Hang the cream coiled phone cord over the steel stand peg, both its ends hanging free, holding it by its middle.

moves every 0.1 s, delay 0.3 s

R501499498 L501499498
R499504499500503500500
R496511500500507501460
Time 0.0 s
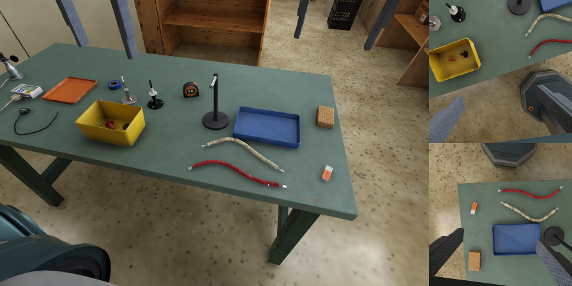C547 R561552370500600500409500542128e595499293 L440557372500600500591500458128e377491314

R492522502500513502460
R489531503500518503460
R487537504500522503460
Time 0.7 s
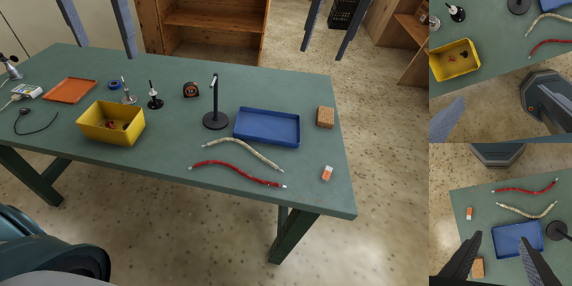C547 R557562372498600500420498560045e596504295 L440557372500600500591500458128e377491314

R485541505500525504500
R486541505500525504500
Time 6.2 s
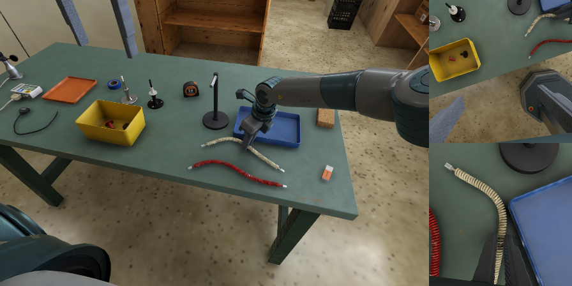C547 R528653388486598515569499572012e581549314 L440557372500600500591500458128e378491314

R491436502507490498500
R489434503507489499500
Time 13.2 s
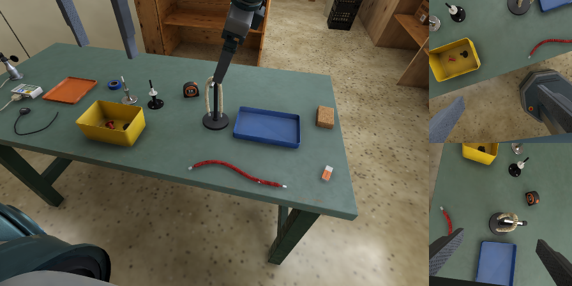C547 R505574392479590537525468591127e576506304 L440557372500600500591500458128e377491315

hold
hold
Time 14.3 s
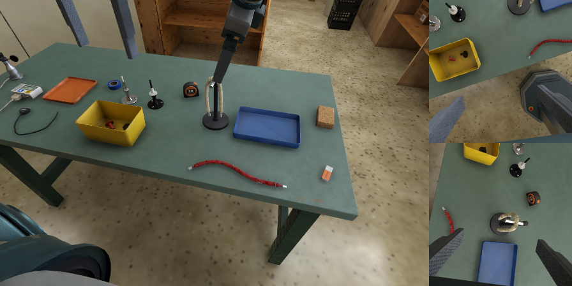C547 R505573392479591537525468592127e576505303 L440557372500600500591500458128e378491314

hold
hold
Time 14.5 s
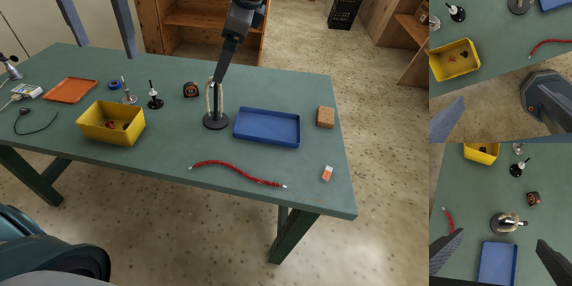C547 R505573392479591537525468592127e576505303 L440557372500600500591500458128e378491314

done
